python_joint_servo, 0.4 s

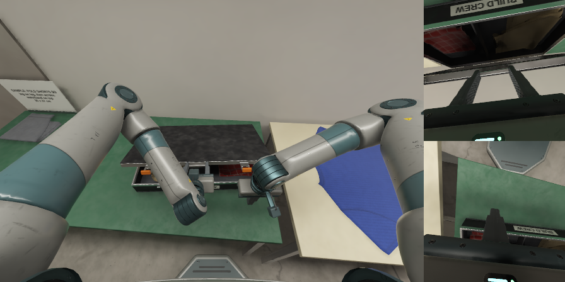R joints 82 35 -117 141 -124 78 -69, 371 -150 182, 9 0 -100, -2 100 0, 0. L joints 85 6 -135 136 17 -112 144, 499 60 234, 84 2 -54, -2 100 0, 70. Torso joints 886. Base. Head 0 49. Camera 134 -3 809, 66 0 -75, 0 -100 0
right.servo_j([1.433, 0.613, -2.035, 2.455, -2.163, 1.359, -1.210])
right.gripper.move(0.000)
left.servo_j([1.476, 0.100, -2.357, 2.373, 0.299, -1.959, 2.514])
left.gripper.move(0.070)
torso.move(0.886)
base.move(0.000, 0.000, 0.000)
head.move(0.000, 0.849)

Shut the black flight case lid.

right.servo_j([1.434, 0.614, -2.035, 2.454, -2.161, 1.358, -1.211])
left.servo_j([1.296, 0.053, -2.483, 2.228, 0.124, -2.023, 2.549])
left.gripper.move(0.063)
